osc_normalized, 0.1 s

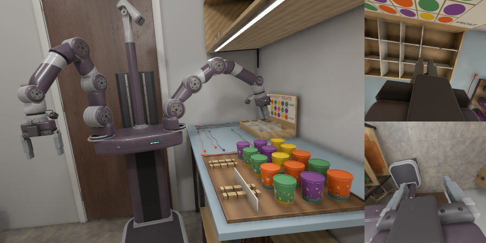R 273 -340 130, 0 0 -100, 0 -100 0, 94. L 11 753 111, 4 28 -96, 99 -15 -1, 13. Base. Camera 1031 80 347, -97 15 -20, 17 98 -8

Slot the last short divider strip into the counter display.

[0.000, 0.000, 0.000, 0.000, 0.000, 0.000, -1.00, 0.118, -0.090, 0.006, 0.003, 0.000, -0.089, 0.72, 0.000, 0.000, 0.000]
